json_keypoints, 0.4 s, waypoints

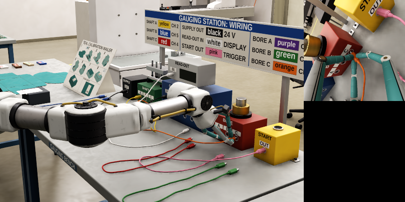R 865 -336 896, 73 19 -66, -63 -17 -75, 8, tips 0 -8 197, 12 5 198, -9 4 198. Base. Camera 62 -1521 1447, 38 88 -28, 92 -40 -1
{"arm": {"points": [777.2, -358.7, 975.0, 873.6, -333.5, 906.7, 856.0, -338.3, 885.7], "thumb": [0.0, -8.4, 197.3], "index": [11.7, 5.0, 198.0], "middle": [-9.0, 4.1, 198.4]}, "base": [0.0, 0.0, 0.000]}

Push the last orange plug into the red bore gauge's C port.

{"arm": {"points": [783.1, -357.6, 975.7, 881.8, -332.0, 910.2, 859.7, -337.9, 883.8], "thumb": [0.0, -6.3, 196.9], "index": [-16.2, -0.4, 186.1], "middle": [19.1, -0.3, 186.3]}, "base": [-0.1, 0.1, 0.000]}
